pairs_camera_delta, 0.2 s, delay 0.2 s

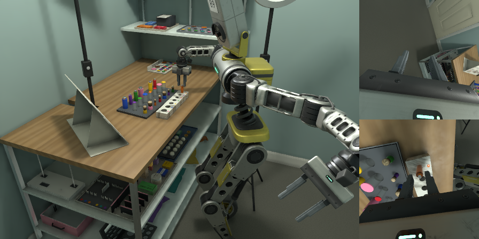R 13 -224 1844, 0 87 49, 92 19 -34, 28. L 266 205 690, -71 66 26, -50 -73 47, 50. Base. Camera 1606, 0 -87 -49

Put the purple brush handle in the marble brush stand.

R: position x=-59 y=-26 z=-39 rotation rx=+0.0 ry=-0.1 rz=+0.1 grip=+5 | L: position x=+0 y=+0 z=+0 | base forward=+0 left=+0 turn_left=+0.0
